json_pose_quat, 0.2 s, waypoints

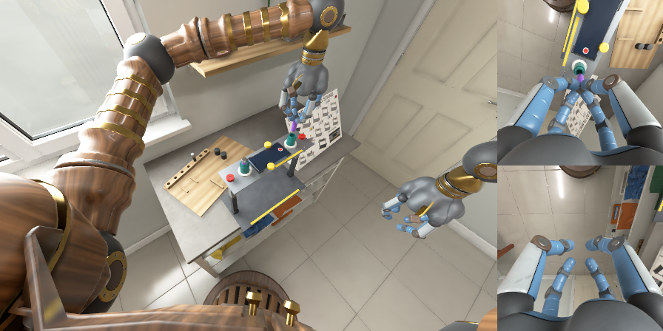R 426 -410 249, 0 0 -100, 100 2 0, 38, tips 0 -29 179, 28 0 179, 0 29 178, -28 0 179. L 651 -43 416, 0 1 -100, -41 91 1, 11, tips 0 15 176, 15 0 176, 0 -15 176, -15 0 176. Base. Camera 110 12 807, 60 13 -79, 21 -98 0
{"right": {"position": [0.426, -0.410, 0.249], "rotation": [0.001, 0.700, 0.714, 0.000], "gripper": 0.038, "thumb": [0.000, -0.029, 0.179], "index": [0.028, 0.000, 0.179], "middle": [0.000, 0.029, 0.178], "ring": [-0.028, 0.000, 0.179]}, "left": {"position": [0.651, -0.043, 0.416], "rotation": [0.000, -0.210, 0.978, 0.003], "gripper": 0.011, "thumb": [0.000, 0.015, 0.176], "index": [0.015, 0.000, 0.176], "middle": [0.000, -0.015, 0.176], "ring": [-0.015, 0.000, 0.176]}, "base": [0.000, 0.000, 0.000]}

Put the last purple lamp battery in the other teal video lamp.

{"right": {"index": [0.029, 0.000, 0.178], "middle": [0.000, 0.028, 0.178], "ring": [-0.028, 0.000, 0.178]}, "left": {"position": [0.651, -0.043, 0.408], "rotation": [0.001, -0.210, 0.978, 0.001], "gripper": 0.000, "thumb": [0.000, -0.009, 0.160], "index": [-0.020, 0.000, 0.150], "middle": [0.000, 0.019, 0.151], "ring": [0.019, 0.000, 0.150]}}
